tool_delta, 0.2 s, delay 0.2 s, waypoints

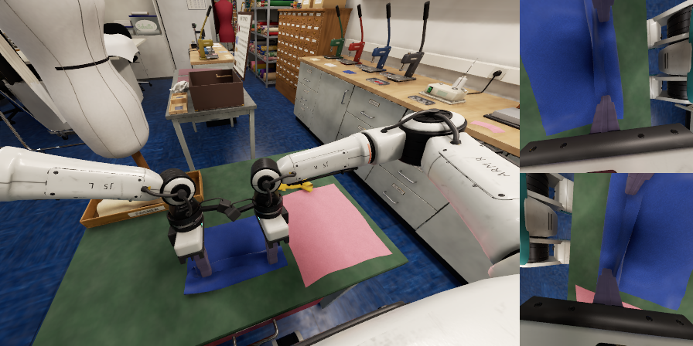R 34 500 190, 9 96 -28, -28 29 91, 0. L -142 500 158, 9 95 -28, 28 -30 -91, 0. Base. Head -17 43. Camera 1297, 0 68 73, 100 0 0

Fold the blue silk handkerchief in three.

R500500501500500500501 L500500501 B500500500
